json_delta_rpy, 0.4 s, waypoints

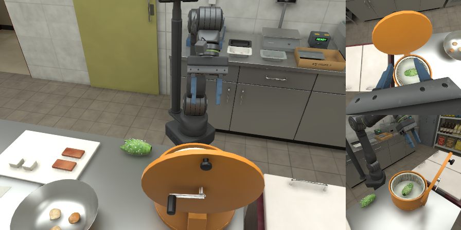R 445 -291 534, 47 -33 -82, -58 -81 0, 56. Camera 924 -699 951, -68 42 -60, 53 85 0

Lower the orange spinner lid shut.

{"arm": {"position": {"x": 128.7, "y": -96.9, "z": -3.0}, "rotation": {"roll": 0.9, "pitch": 1.4, "yaw": -0.1}}}
